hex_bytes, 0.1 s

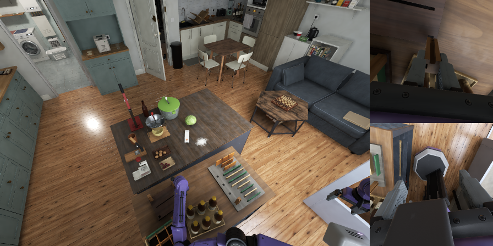R 782 903 238, 0 100 0, 77 0 -64, 94. L -58 1173 385, 0 100 0, 83 0 56, 23. Base. Camera 1315, -3 73 68, 100 3 0

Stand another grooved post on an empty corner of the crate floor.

8008008008008008000007FC8018057FB7F9808FFF800800800
